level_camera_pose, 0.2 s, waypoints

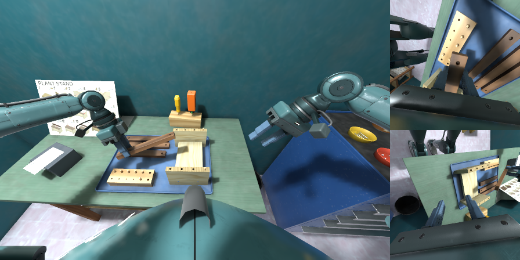R 207 315 272, -53 85 1, -85 -53 -1, 50. L -263 418 302, 29 93 -23, -20 30 93, 31. Base. Head 0 45. Camera 560, 0 71 71, 100 0 0
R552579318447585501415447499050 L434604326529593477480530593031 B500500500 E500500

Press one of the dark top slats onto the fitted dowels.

R549579319431572501428431500050 L448597321551580467471551581000
